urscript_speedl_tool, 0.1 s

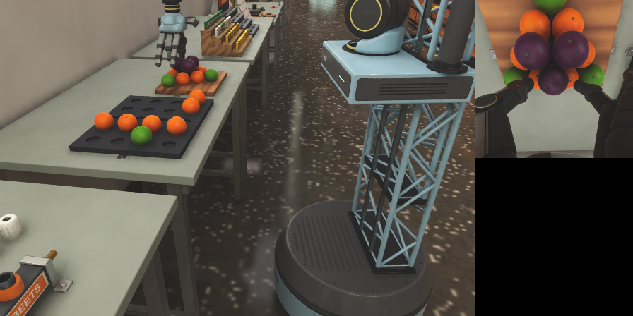R -254 387 1482, 0 100 0, -25 0 -97, 67, tips 0 -46 176, 30 114 166, 0 44 178, -30 113 165. Camera 1318, -1 51 86, 100 2 0

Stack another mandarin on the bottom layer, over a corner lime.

speedl(in_tool([0.018, 0.164, -0.110, 0.00, 0.00, 0.00]), a=5)
rq_move(140)
set_thumb([0.000, 0.000, 0.000])
set_index([0.000, 0.030, -0.019])
set_middle([0.000, 0.000, 0.000])
set_ring([0.000, 0.010, 0.002])
